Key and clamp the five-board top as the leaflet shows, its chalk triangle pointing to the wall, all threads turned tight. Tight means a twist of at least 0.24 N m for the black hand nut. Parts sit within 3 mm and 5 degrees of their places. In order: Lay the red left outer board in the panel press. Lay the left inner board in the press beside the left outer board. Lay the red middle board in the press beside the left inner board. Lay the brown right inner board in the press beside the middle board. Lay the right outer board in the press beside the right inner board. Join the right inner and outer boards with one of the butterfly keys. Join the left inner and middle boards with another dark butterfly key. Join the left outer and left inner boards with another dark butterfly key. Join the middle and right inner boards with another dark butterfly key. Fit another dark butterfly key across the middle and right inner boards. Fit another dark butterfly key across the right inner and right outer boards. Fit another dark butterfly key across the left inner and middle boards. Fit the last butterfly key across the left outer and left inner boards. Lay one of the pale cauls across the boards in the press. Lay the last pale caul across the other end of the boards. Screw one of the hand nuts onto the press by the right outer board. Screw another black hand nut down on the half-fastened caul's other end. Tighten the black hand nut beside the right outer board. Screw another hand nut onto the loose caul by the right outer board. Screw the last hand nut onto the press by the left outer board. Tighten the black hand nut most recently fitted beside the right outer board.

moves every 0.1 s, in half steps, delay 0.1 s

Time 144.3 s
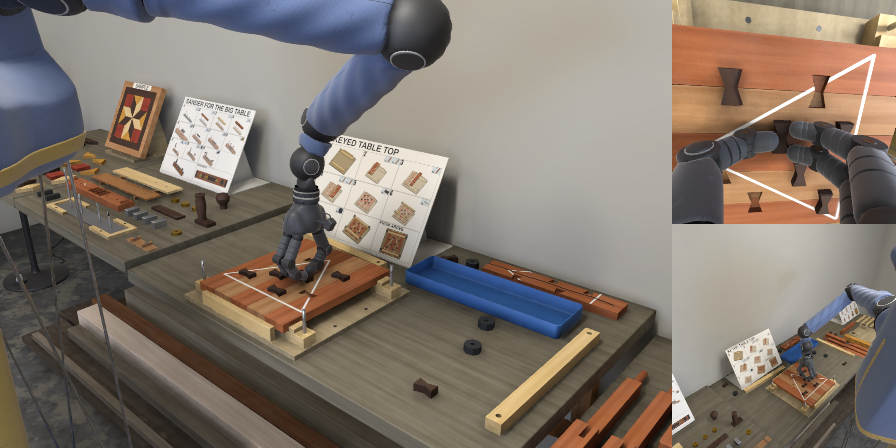C523 R478670579494600492431491428011t500482659i515515661m485515660e527528505

Rt500512493i500489495m500491496
Rt500513492i500489494m500491495
hold
Rt500509495i500491496m500493497
Rt500503498i500497499m500498499
Rt500499500i500501500m500501500
Rt500498500i500502500m500502500
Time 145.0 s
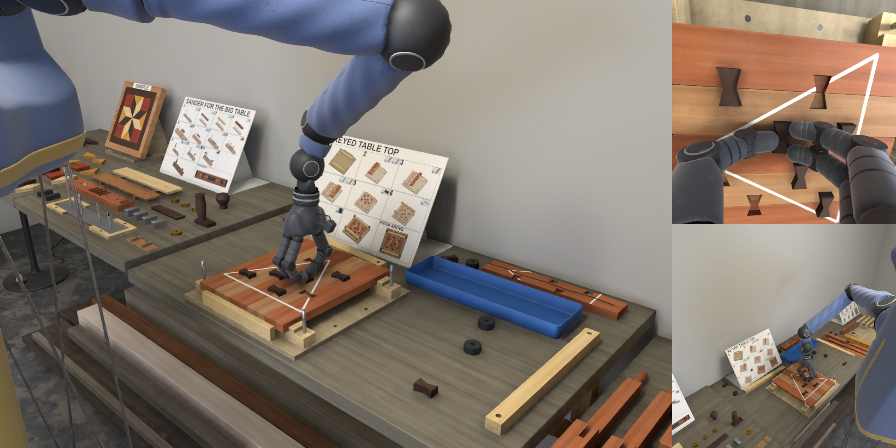C523 R478670579494600492431491428011t500482659i515515661m485515660e527528505

Rt500496500i500504500m500504500
Rt500494500i500506500m500507500
Rt500496500
Rm500503500
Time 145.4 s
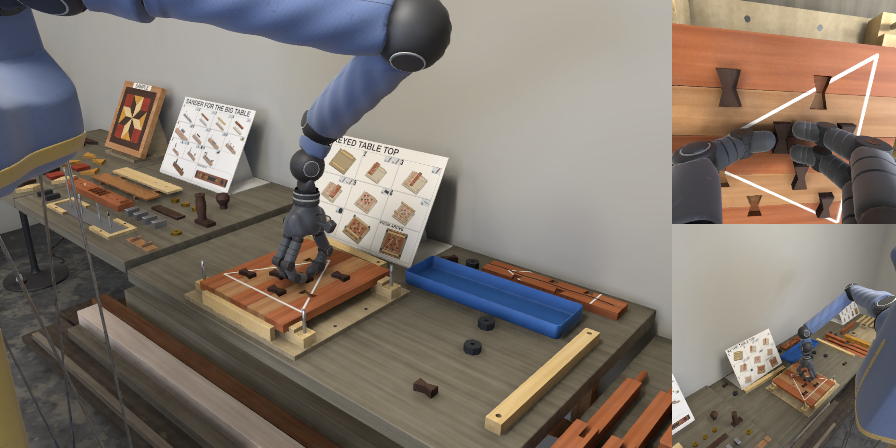C523 R478670579494600492431491428022t500477659i515521661m485521660e527528505

hold
Rt500501500
Rt500501500
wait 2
R500486494
R506472486
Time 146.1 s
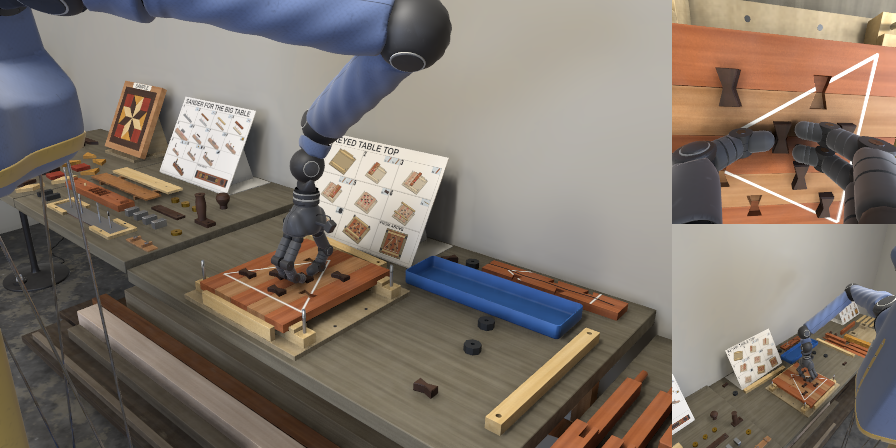C523 R478669578494600492431491428022t500477659i515522661m485521661e527527504

R520464468500500498500
R535464444
R549474419502500498500
R561488403
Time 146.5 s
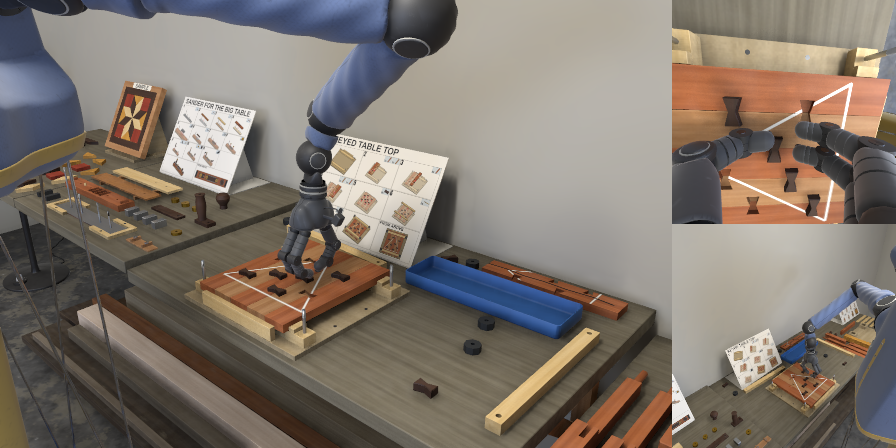C523 R486663567496600493431492428022t500477659i515522661m485521661e527519490

R565496399504500498500
R567500397
R567504397502500498500
R567508397502500498500
